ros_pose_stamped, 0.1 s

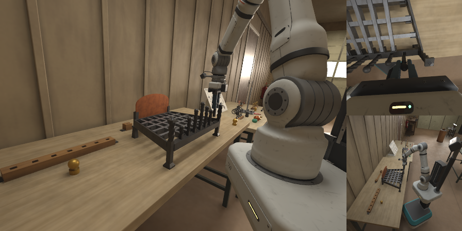R 143 -433 178, -3 -3 -100, -58 -82 4, 17. Base. Camera 339 382 329, 2 -97 -26, -100 -4 7
pose: {position: {x: 0.1435, y: -0.4329, z: 0.1778}, orientation: {x: 0.953, y: -0.302, z: -0.009, w: 0.018}}
gripper: {position: 0.0175}
base: {forward: 0.0000, left: 0.0000, turn_left: 0.000}

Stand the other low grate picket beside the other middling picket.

pose: {position: {x: 0.1428, y: -0.4334, z: 0.1587}, orientation: {x: 0.953, y: -0.302, z: -0.011, w: 0.021}}
gripper: {position: 0.0000}
base: {forward: 0.0000, left: -0.0001, turn_left: 0.000}
